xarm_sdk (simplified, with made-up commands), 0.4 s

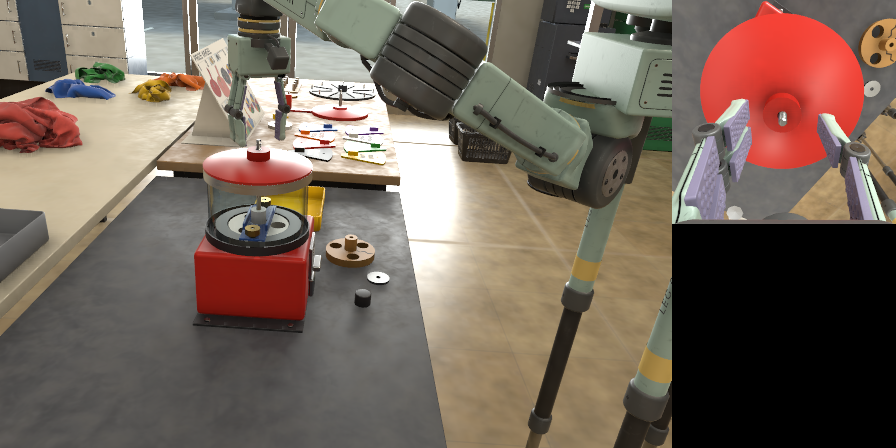R 711 -82 307, 0 0 -100, -85 -52 0, 60. Base. Camera 568 794 554, 1 -91 -42, -100 -4 6
arm.set_servo_cartesian([710.9, -82.5, 306.9, 179.8, 0.0, -58.7])
arm.set_gripper_position(423)
base.move(0.0, 0.0, 0.0)

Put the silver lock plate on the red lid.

arm.set_servo_cartesian([662.1, -100.1, 325.5, 179.9, 0.0, -58.2])
